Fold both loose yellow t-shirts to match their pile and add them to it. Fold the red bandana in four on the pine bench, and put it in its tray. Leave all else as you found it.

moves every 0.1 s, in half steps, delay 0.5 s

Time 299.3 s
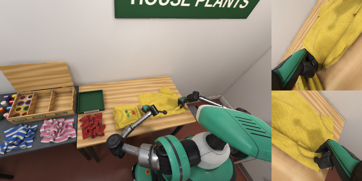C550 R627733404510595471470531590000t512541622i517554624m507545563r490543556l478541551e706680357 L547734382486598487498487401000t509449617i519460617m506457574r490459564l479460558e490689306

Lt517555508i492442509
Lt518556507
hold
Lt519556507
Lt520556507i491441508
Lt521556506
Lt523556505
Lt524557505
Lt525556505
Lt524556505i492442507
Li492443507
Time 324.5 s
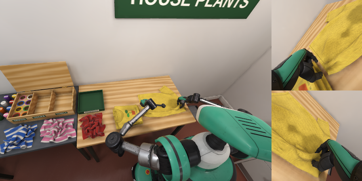C550 R626733408505599484469517594012t515528624i516566625m506544574r490541564l478539559e708679355 L543723389491599491500491400022t515479624i515427626m506457574r490460566l479460559e489686308

R495494515507500501500 L496488517502498499500
R497492519508500503500 L497486519504496499500
R494490522508500503500e497496508 L497486519e500492511
R494488522508500503500 L495486519501498497500t500499500i500502500
R493486525507500501500 L494488522501496497500t499500500i500501500
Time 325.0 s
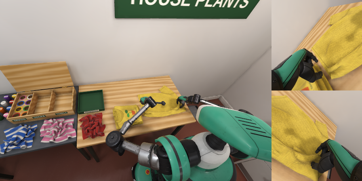C550 R625733410503599490470510595021t515522624i516572625m506544574r490540566l479539559e709679354 L543719393494600493502493400021t515478624i515427626m506457574r490460566l479460559e489685309

R493486526507500501500 L494488524t499500500
R492484529 L494488524504496499500t500501500
R489480532 L495486526
R488476535 L494488528504498499500
R487474538500498500500i500499500 L492488529504498499500
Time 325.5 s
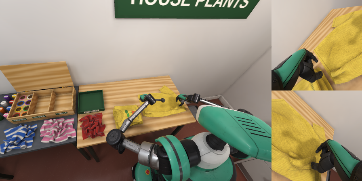C550 R624731415501600497469503595022t515521624i515572625m506544574r490540566l479539559e708679355 L542716397495600495504495400021t515478624i515427626m506457574r490460566l479460559e490684312

R484470541 L492490529504496499500
R483468543 L492488529t500499500i499501500
R483464548500498500500 L491488532501496497500
R482460551t500501500i500499500 L492490533
R479458554i500499500 L490490534504496499500i500501500
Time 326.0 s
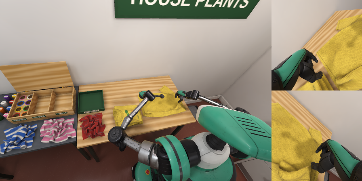C550 R622727423500600500469500595022t515521624i515572625m506544574r490540566l479539559e705680359 L541713404497600497507497400021t515479624i515428626m506457574r490460566l479460559e492684316

R477456556503498501500i499500500 L490490534504498499500
R476454557i499500500e457480532 L490490534504496499500
R477454555 L492490533
R486468536 L494492522502498499500
hold
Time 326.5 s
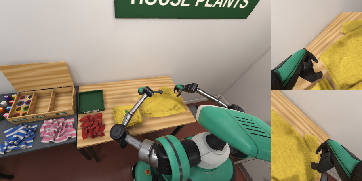C550 R617719434500600499467501595021t515521624i515571625m506544574r490540566l479539559e697679365 L539710412499600498510498400021t515478624i515428626m506457574r490460566l479460559e494683320

R501498502
hold
hold
R486520519500494500500 L497520514500498500500
R472538537500490500500 L495538530500496500500
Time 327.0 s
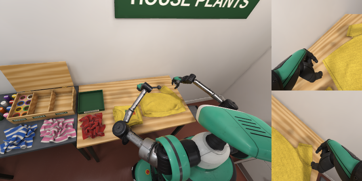C550 R612708448500600500466500594020t515522624i515571625m506543574r490540566l479539559e687676373 L537708420500600500512500401020t515478624i515428626m506457574r490460566l479460559e497682325

R466548548499490498500 L495550536500494500500
R467544548500490500500 L494546535500492500500
R470542542500490500500 L495544530500492500500
R472540537503490501500 L496540527502494499500
R475538534503490501500i501500500 L496538523503494501500
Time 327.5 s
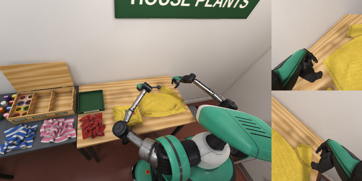C550 R611709449500600501465499594020t515522624i515571625m506543574r490540566l479539559e685676373 L537709421500600500512500401020t515478624i515428626m506457574r490460566l479460559e498682325

R478538530502490499500 L496536521501494502500
R480534525502488499500 L497534519500494500500
R484532519502488499500 L497534514500492500500e512502508
R491530514501490502500 L497532510
R495528509501492502500 L500526506501494502500
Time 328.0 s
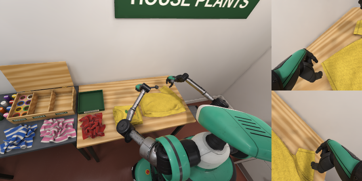C550 R603721460500600499457501590020t515522624i515571625m506543574r490540566l479539559e672678377 L536721430501600500518500402020t515478624i515428626m506457574r490460566l479460559e503686329

R497528503500494500500 L501526502500496500500
R498526501 L500524500
R500524500 L499522498
R500522500 L500520500
R502520499 L500518500
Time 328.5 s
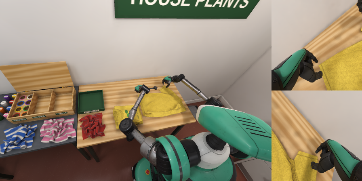C550 R599730466500600500448500586020t515522624i516572625m506543574r490540566l479539559e662679378 L535730434500600500524500403020t515478624i515428626m506457574r490460566l479460559e507687331

R502516499 L500516500
R502510499 L499510498
hold
Ri499500500
L500504500
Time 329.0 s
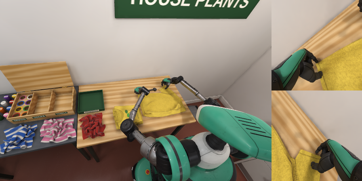C550 R599736467500600500446500584020t515522624i516572625m506543574r490540566l479539559e659681377 L535736435500600500525500403020t515478624i515428626m506457574r490460566l479460559e508689331

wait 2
Rt500502500i500497500 L499504496t501498500i500502499
R503502497t500504499i500495499 L500504494t501496500i501507499
R504502494t500510499i501489498m500500497r500500497l500500498 L501504493t501491498i501512497m500500498r500500497l500500498
R504502494t501514497i502485496 L501504493t501487497i502515497m500500497
R502500495m500500497r500500497l501500497 L501504493t501488497i501512497m500500497r500500497l501500497
R503500497t501509498i501492498m500500497r500500497l501500497 L500502494t501491498m500500497r500500497
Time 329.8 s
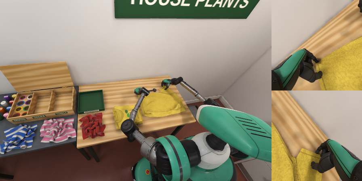C550 R599738467500600500446500584020t515523624i515572626m506543574r490540566l479539559e659682377 L535738435500600500525500403020t515478624i515428626m506457574r490460566l479460559e509690331

R503498497t500506499i500496500m500500497r500500497 L500500496t500494499i500504499m500500497r500500497l501499498
R503498497i500497500m500500497l500500498 L500500496i500504499m500500497l500499498
R503500497t500505499i500496499m500500497r500500497l500500498 L500500496t500495499m500500497r500500497l500500498
R502500495t501506499i501494499m500500497l500500498 L500500496t501495499i501505499m500500497l500500498
Rm500500497r500501497l500501498 L500500496t501495499m500500497r500499497l500499498
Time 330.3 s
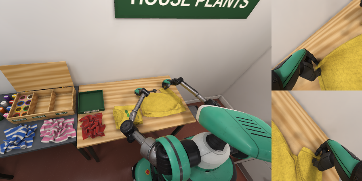C550 R600739465500600500446500584000t516535622i517557622m506543571r490540563l479539557e661683377 L535738433500600500525500403001t516466622i517443622m506457571r490460563l479460557e508690330

R501500497t501506498i501494498m500500497l500501498 Lt501494499i501506499m500500497l500499498
Rt501508498i501492498m500501498 L501500497i501507498m500499498l500499498
Rm500501498r499501499l500501499 Lt501493498m500499498r499499499
Rl500501499 Lt501492498i501508498
Rt500510497i501491497m500501499r499501499 Lm500499499r499499499
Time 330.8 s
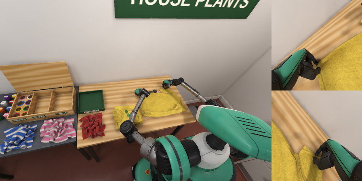C550 R600739465500600500446500584000t516539622i517555623m506543567r490540559l479540554e663683376 L535738432500600500525500403000t515462622i517445623m506457567r490460559l479460554e507691329

R501500497t501510497r500502499 L501502497i501509497r500499499
Lt501491497
Rt501511496i502490496 Lt501490497i502510497r500499499
hold
hold
Lt501489497i501511496
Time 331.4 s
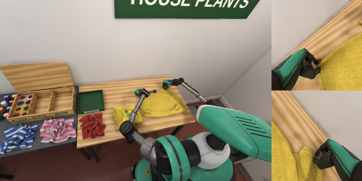C550 R600739464500600500446500584000t515539623i517554624m506545563r490542556l478542551e663683376 L535738431500600500525500403000t515462623i517446624m506455563r490458557l478459551e507691329

hold
hold
Lt501489496i502512495
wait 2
R500488500 L499496498
R501474497500502500500 L501490497499500503500
R502464495500504500500 L501484497
R503464490500504500500 L503480497500500504500
R502464488500504500500e520486503 L501480493
R504462488 L503482492501500504500
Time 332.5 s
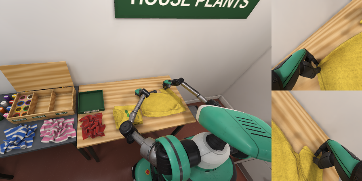C550 R601739464500600500446500584000t516539623i517554624m506545562r490543556l478542551e664683376 L536738431500600500525500403000t515461623i516446625m506455563r490457556l478458551e507691329

R506458483503506501500 L503482490501500504500
R506454476503508503500 L504482490504500505500
R506454467506510504500 L505482485504500505500
R508452462506510504500 L505484481504500505500
R509458458505510502500 L505484481506500504500
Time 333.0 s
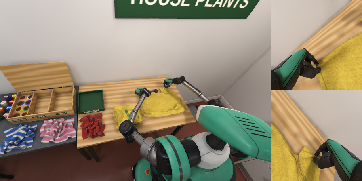C550 R601731462500600500448500586000t516539623i517554624m506545562r490543556l478542551e667681376 L536735430498600499525500403000t515461623i516446625m506455563r490457556l478459551e506690329

R511464457503510503500 L505488481506500504500
R510474455503510503500 L505492481504500505500
R511478457503510503500 L505494481504502505500
R510484455504508500500 L504494483506502504500e486496486
R509486453504508500500 L503496481506502504500
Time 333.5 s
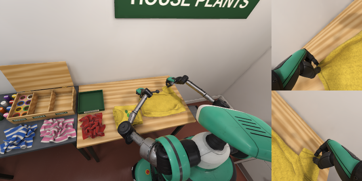C550 R602720456498600505454495589000t516539623i517554624m506545562r490543556l478542551e677680375 L537730427494600502525504403000t515461623i516446625m506455563r490457556l478458551e504690327

R508488451503510501500 L504496483506502504500
R511490452503510501500e529496486 L505498481504502505500
R512494454503510503500e529496486 L506498483504502505500
R510496455505508502500 L504500483505502502500
R510502455503508501500 L502500484505502502500
